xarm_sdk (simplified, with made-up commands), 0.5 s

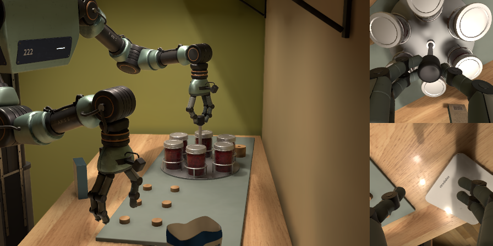R 552 -283 159, -1 0 -100, -21 -98 0, 78, tips 0 -48 145, 12 47 147, -12 47 146. L 416 454 197, 0 0 -100, -37 -93 0, 23, tips 0 19 145, 12 -21 146, -12 -20 146. Base. Camera 1126 -1121 587, -43 87 -23, 90 44 -1
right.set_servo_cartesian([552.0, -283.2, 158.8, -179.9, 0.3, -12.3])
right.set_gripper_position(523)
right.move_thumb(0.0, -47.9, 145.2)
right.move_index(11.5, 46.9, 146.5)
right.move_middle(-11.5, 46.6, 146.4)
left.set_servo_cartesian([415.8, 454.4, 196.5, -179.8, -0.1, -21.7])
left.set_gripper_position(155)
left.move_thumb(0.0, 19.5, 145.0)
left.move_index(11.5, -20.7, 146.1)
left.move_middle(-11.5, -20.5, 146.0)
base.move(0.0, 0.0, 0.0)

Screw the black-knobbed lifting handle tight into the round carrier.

right.set_servo_cartesian([552.0, -283.6, 158.8, -179.9, 0.3, -12.3])
right.set_gripper_position(525)
right.move_thumb(0.0, -48.1, 145.2)
right.move_index(11.5, 47.4, 146.5)
right.move_middle(-11.5, 46.8, 146.4)
left.set_servo_cartesian([414.0, 455.6, 195.1, -179.8, -0.1, -65.8])
left.set_gripper_position(57)
left.move_thumb(0.0, -4.3, 134.4)
left.move_index(11.5, 0.4, 138.2)
left.move_middle(-11.5, -0.4, 138.3)
base.move(0.0, -0.1, 0.0)
